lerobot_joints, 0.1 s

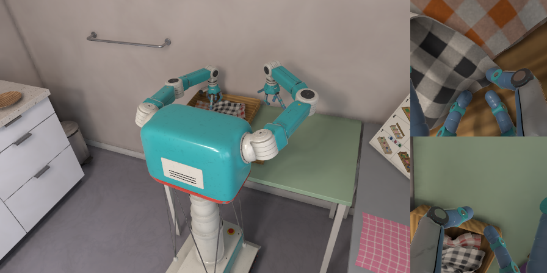R joints 91 39 -67 74 87 -91 -100, 574 -137 157, 13 3 -99, -89 44 -10, 22, tips 0 -18 123, 96 0 109, 0 18 123, -96 0 109. L joints 81 30 -68 36 81 -82 -55, 653 253 28, 7 1 -100, -22 97 -1, 28, tips 0 21 124, 98 0 106, 0 -21 123, -21 0 123. Torso joints 371. Base. Camera -823 -566 1095, 66 41 -62, 47 -88 -9
{"right_j1.pos": 91.0, "right_j2.pos": 38.6, "right_j3.pos": -67.0, "right_j4.pos": 73.8, "right_j5.pos": 87.3, "right_j6.pos": -91.4, "right_j7.pos": -100.2, "right_grip.pos": 18, "right_thumb_x.pos": 0.0, "right_thumb_y.pos": -17.7, "right_thumb_z.pos": 123.3, "right_index_x.pos": 96.1, "right_index_y.pos": 0.0, "right_index_z.pos": 108.7, "right_middle_x.pos": 0.0, "right_middle_y.pos": 18.0, "right_middle_z.pos": 123.4, "right_ring_x.pos": -96.2, "right_ring_y.pos": 0.0, "right_ring_z.pos": 108.6, "left_j1.pos": 81.4, "left_j2.pos": 30.0, "left_j3.pos": -67.7, "left_j4.pos": 36.2, "left_j5.pos": 81.5, "left_j6.pos": -82.0, "left_j7.pos": -55.4, "left_grip.pos": 22, "left_thumb_x.pos": 0.0, "left_thumb_y.pos": 20.9, "left_thumb_z.pos": 123.5, "left_index_x.pos": 98.5, "left_index_y.pos": 0.0, "left_index_z.pos": 106.3, "left_middle_x.pos": 0.0, "left_middle_y.pos": -20.8, "left_middle_z.pos": 123.3, "left_ring_x.pos": -20.9, "left_ring_y.pos": 0.0, "left_ring_z.pos": 123.3, "t1.pos": 371.5, "forward.pos": 0.0, "left.pos": 0.0, "turn_left.pos": 0.0}

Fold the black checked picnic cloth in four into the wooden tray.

{"right_j1.pos": 91.0, "right_j2.pos": 38.6, "right_j3.pos": -67.0, "right_j4.pos": 73.8, "right_j5.pos": 87.3, "right_j6.pos": -91.4, "right_j7.pos": -100.2, "right_grip.pos": 18, "right_thumb_x.pos": 0.0, "right_thumb_y.pos": -17.7, "right_thumb_z.pos": 123.3, "right_index_x.pos": 96.0, "right_index_y.pos": 0.0, "right_index_z.pos": 108.8, "right_middle_x.pos": 0.0, "right_middle_y.pos": 17.9, "right_middle_z.pos": 123.3, "right_ring_x.pos": -96.1, "right_ring_y.pos": 0.0, "right_ring_z.pos": 108.8, "left_j1.pos": 81.1, "left_j2.pos": 29.8, "left_j3.pos": -67.7, "left_j4.pos": 36.0, "left_j5.pos": 81.3, "left_j6.pos": -81.7, "left_j7.pos": -55.5, "left_grip.pos": 22, "left_thumb_x.pos": 0.0, "left_thumb_y.pos": 20.7, "left_thumb_z.pos": 123.5, "left_index_x.pos": 97.9, "left_index_y.pos": 0.0, "left_index_z.pos": 106.9, "left_middle_x.pos": 0.0, "left_middle_y.pos": -21.1, "left_middle_z.pos": 123.3, "left_ring_x.pos": -21.1, "left_ring_y.pos": 0.0, "left_ring_z.pos": 123.3, "t1.pos": 371.5, "forward.pos": 0.0, "left.pos": 0.0, "turn_left.pos": 0.0}
